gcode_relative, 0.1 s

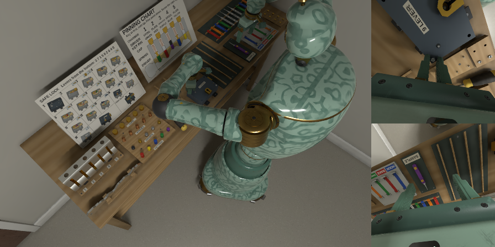R 370 -305 1048, 0 0 -100, 17 99 0, 83. L 427 64 916, 0 0 -100, -64 77 0, 15. Base. Camera 28 653 1950, 25 -37 -89, -78 -63 4

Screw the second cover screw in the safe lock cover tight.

T2 G91 G1 X0.5 Y0.3 Z0.3 A0.0 B0.0 C0.5 S15.3
